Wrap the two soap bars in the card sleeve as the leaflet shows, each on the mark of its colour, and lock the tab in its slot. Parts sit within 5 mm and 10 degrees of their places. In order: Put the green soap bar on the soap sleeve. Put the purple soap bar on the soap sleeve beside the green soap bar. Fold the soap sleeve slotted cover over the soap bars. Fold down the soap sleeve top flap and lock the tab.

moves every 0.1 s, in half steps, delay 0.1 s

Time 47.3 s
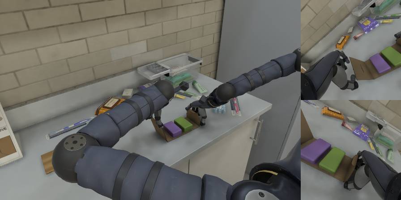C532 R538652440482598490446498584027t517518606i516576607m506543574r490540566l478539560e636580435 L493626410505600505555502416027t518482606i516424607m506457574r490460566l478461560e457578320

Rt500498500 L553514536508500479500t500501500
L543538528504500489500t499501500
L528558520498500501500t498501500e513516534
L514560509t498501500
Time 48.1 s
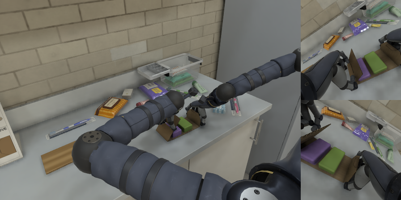C532 R538652440482598490446498584028t517517607i516576608m506543574r490540566l478539560e636580435 L506641419515598509555500416028t516483607i516424607m506457574r490460566l478461560e461587330

L463536479503500497500
R500500500500496500500 L465534478505502496500
R500500500500492500500i500500499 L471532482506506498500
R501500502500490500500 L484526490503510500500
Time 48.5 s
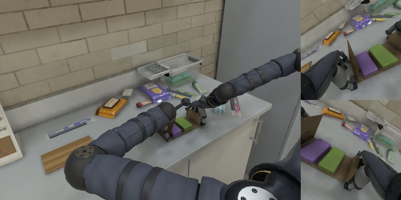C532 R538652440482598490445498583028t516517607i516576608m506543574r490540566l478539560e637580435 L499648415517598511554500416028t515483607i516424607m506457574r490460566l478461560e457592323

R501500502500490500500 L496518498501510502500
R497500497501490502500 L507508505501510502500e499496498
R493498495504490502500 L510502505504510502500
R493498495507494505500 L507498505508508503500
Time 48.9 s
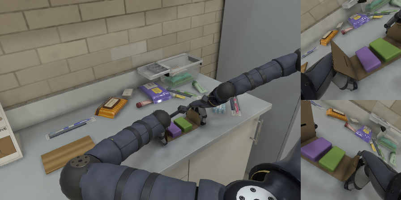C532 R538652440482598489439498579028t516517607i516576607m506543574r490540566l478539560e638580435 L498653414517598512548502412028t516483607i516424607m506457574r490460566l478461560e456593320

R495498494511498509500 L507498502512504505500
R496496493515498514500 L508494503517502507500
R496494493517496514500i500500501 L510494502519502510500t501499500
R493494492519496510500 L510494502516502512500
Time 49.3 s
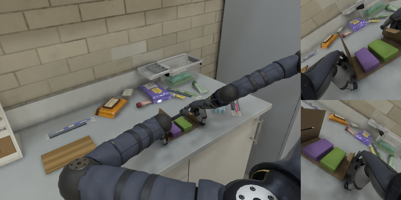C532 R537652440477597496438488577028t516517607i516576607m506543574r490540566l478539560e640582435 L498652415514597520545512411028t516483607i516424607m506457574r490460566l478461560e456595318

R493494492519500507500 L510494502512500514500
R493496492518506505500e483510502 L510496502509496513500
R493496492515508502500 L508498503506494513500
R495496494510506502500 L507498502505496509500
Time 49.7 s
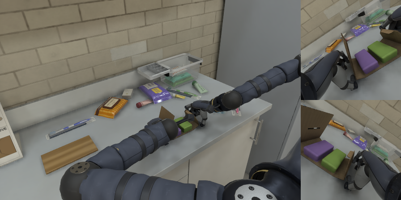C532 R536651440471595510440474576028t516517607i516576608m506543574r490540566l478539560e640586436 L499651415504596529545525414027t516482607i516424607m506457574r490460566l478461560e456598318

R496498495i500501500 Li500500501
hold
Lt500501500
hold
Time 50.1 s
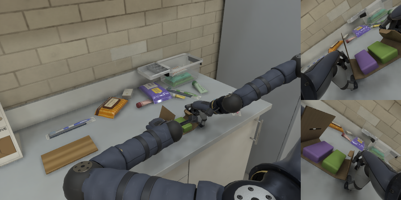C532 R536650439471594515443470576028t516517607i516577608m506543574r490540566l478539560e638586436 L499650416499595531545528416027t516482607i516424608m506457574r490460566l478461560e456599320

L504500502
R497500500499504498500 L504496505501500504500
R496498501499508498500i500500501 L505492509504498507500e505496514
L509488511508500509500i500499500e505496514
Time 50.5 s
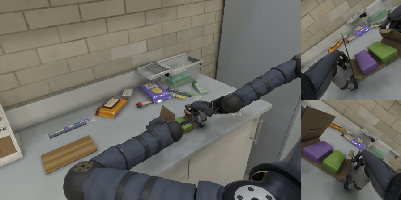C532 R536650439471595515443470577028t516517607i516577607m506543574r490540566l478539560e637586436 L499650416498595532545529416028t517483607i516424608m506457574r490460566l478461560e457599320

R497500500i500499500 L512488508512506511500i500500499e504500507
L517488507512516511500
L517488507508524509500i500500499
L514494509500530503500
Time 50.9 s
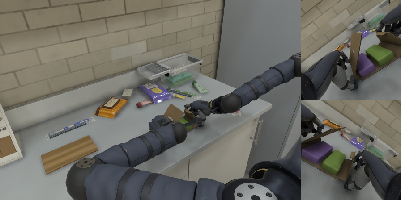C532 R535650440472595516445471578028t516517607i516577608m506543574r490540566l478539560e636586436 L501648418493592539539538416028t517483607i516424608m506457574r490460566l478461560e457598322

L512496511494534500500
Rt500501500 L512498511490534498500
L511500509489534496500e496460498
Re503504500 L508500506487532498500e500456503
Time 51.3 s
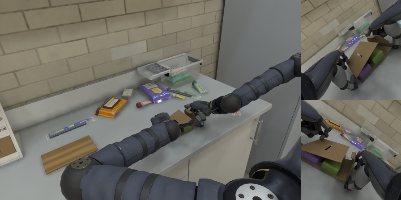C532 R535650440472595516445471578028t516517607i516576608m506543574r490540566l478539560e636586436 L504647420501593537517536408028t517483607i516423607m506457574r490460566l478461560e456595319

L507500505487528498500i500500501e502454506
Ri500499499 L507500505489522499500t500499500e506460513
L505500503490516501500
Ri500500499 L503500503494508500500
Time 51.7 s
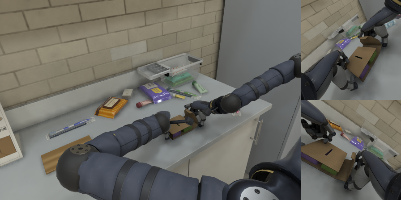C532 R535650440472595516445471578027t516518607i516576608m506543574r490540566l478539560e636586436 L506647421509596527498527404028t516483607i516423608m506457574r490460566l478461560e457585321

Rt501499500
hold
hold
R499498498503500500500i500500501 L499502498
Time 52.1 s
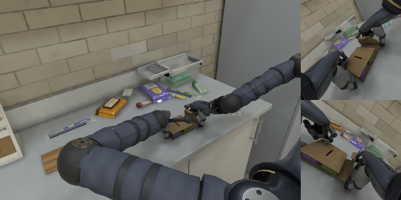C532 R535650440472595516445471578028t516517607i516576607m506543574r490540566l478539560e636586436 L507647421510596525494525403028t516482607i516423608m506457574r490460566l478461560e457583322

R496498498505502503500 L497504497i500501500
R495496497508504503500 L497508497t501500499
R492494494510506502500 L499512498
R489490491514500504500
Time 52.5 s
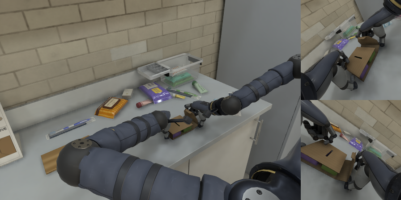C532 R535649439471593521447466578028t516517607i516576608m506543574r490540566l478539560e635587436 L506647421510596525494526404027t516482606i516423607m506457574r490460566l478461560e457583321

R488488489515490505500
R486488491512482505500t502501500 Lt501501500
R486490491510476502500t501501499e513490499
R485494492506472500500t501501499e514488498
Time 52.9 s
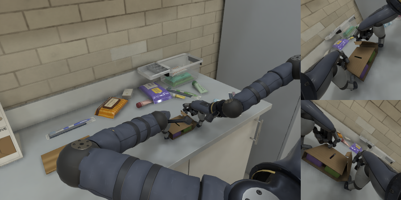C532 R532647438465590527442457569028t516517607i516577608m506543574r490540566l478539560e634588436 L506647421510596525494526404028t516482606i516423607m506457574r490460566l478461560e457584321

R486496493503472500500e520490499 L499510498i500502502
R488496495501472502500e526492499
R490498495498472501500t500499500i500500499e521492497
R492498497497470500500 L499510498497500500500
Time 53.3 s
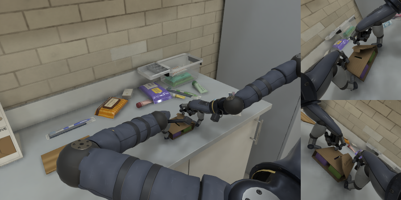C532 R529645436460589521429455554027t516518606i516576608m506543574r490540566l478539560e638586436 L506647421510596526494526404028t516483606i516423607m506457574r490460566l478461560e457584321

R492498497499470498500 L499508498
R490500495499470498500 L500506500
R492500497499472498500
R496500498499482498500i500500501 L499506498
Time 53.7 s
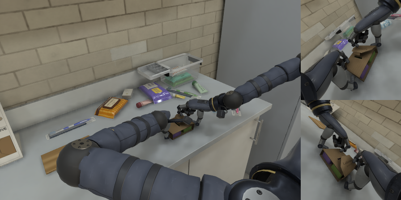C532 R527645434457590510418457537028t516518606i516577607m506543574r490540566l478539560e641584435 L506647421510596525494526404028t516483607i516424608m506457574r490460566l478461560e457584321

R497500500
hold
hold
R497502500500496497500t501499500 Li499501501
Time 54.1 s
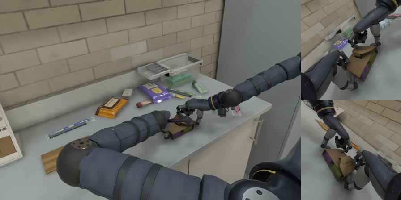C532 R527645434457590508416457533028t516517606i516576608m506543574r490540566l478539560e642582435 L506647421510596525494526404028t516483607i516424608m506457574r490460566l478461560e457583321

R496502498498494494500
R493502498495496488500
R494502500495500486500
R496502501496500490500
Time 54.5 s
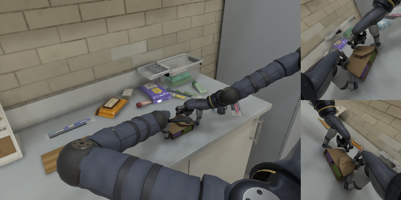C532 R526646434462592504413463531028t516517607i516576608m506543574r490540566l478539560e639578435 L506647421510596525494526404028t516483607i516424608m506457574r490460566l478461560e457583321

L500506500
R500500500
Rt500501499
Li499500500
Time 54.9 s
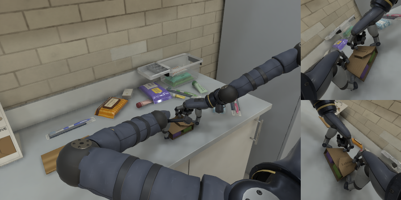C532 R526646434465594503412466532029t516517607i516577608m506543574r490540566l478539560e636574434 L506647421510596525494526404028t516483607i516424608m506457574r490460566l478461560e457583321

Lt500499499
R497502500498500494500
R494504500497500487500
R494504500495500486500i500499500
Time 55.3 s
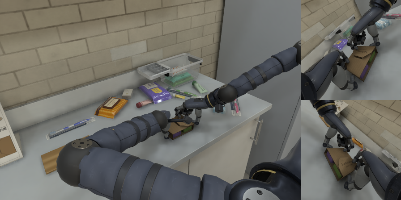C532 R526646434468595502411469532027t516518606i516577608m506543574r490540566l478539560e635572434 L506647421510596525494525403027t516482606i516423608m506457574r490460566l478461560e457583321

R496502501495500486500
Li500501500
Rt501500500 Lt500501500
R500504503499502498500
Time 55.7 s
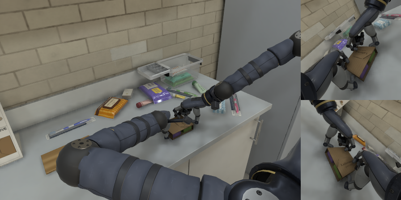C532 R526646433475597500408476532027t516518606i516576607m506543574r490540566l478539560e628563432 L506647421510596525494526404027t516482606i516423607m506457574r490460566l478461560e457583321

hold
hold
R507492505 L492494494
R516478510i499500501e514468488 L484480488i500501501
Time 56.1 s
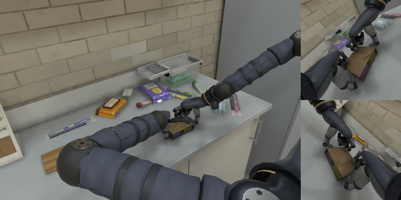C532 R526646434475597500408477533027t516518606i516576607m506543574r490540566l478539560e628563432 L506647421510596525494525403028t516483606i516423607m506457574r490460566l478461560e457583321

R533460514e527450479 L473460476
R547448512e539440471 L468446464
R550446512t499500500i500500499e540440467 L467446460
R547452512e540452470 L471452464
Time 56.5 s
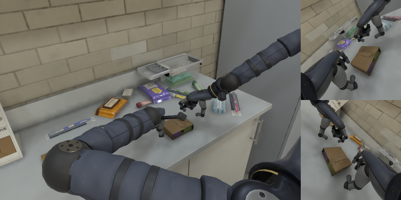C532 R534637436475597500409477533027t517518606i516576608m506543574r490540566l478539560e633554428 L500638415510596525494525403027t516483606i516424608m506457574r490460566l478461560e455577314

R543458513e550474478 L471458467
R542458514e559490483 L471458467
R543456513e562496483 L473456466
R542456509e563504484 L473456466
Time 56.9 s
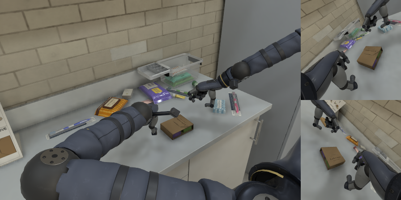C532 R543628439475597500409477533027t516518606i516576607m506543574r490540566l478539560e645548423 L494629407510596525494525403027t516483606i516424608m506457574r490460566l478461560e455571302

R530474503e542506490 L482472476
hold
hold
R497502503
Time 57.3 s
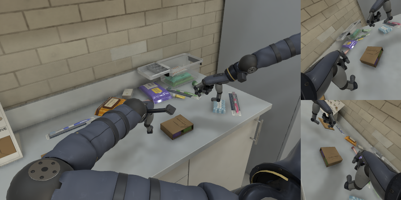C532 R549623440475597500409477533027t516518606i516576607m506543574r490540566l478539560e654548420 L491624403510596525494525403027t516483606i516424608m506457574r490460566l478461560e455569295

hold
hold
hold
hold
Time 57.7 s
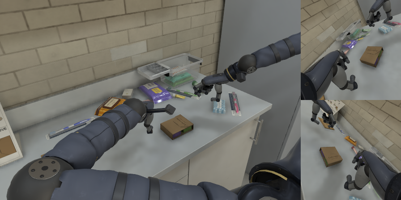C532 R548623440476597500409477533027t516518606i516576607m506543574r490540566l478539560e654548420 L491624403510596524494525403027t516483606i516424608m506457574r490460566l478461560e455569295

hold
hold
hold
hold
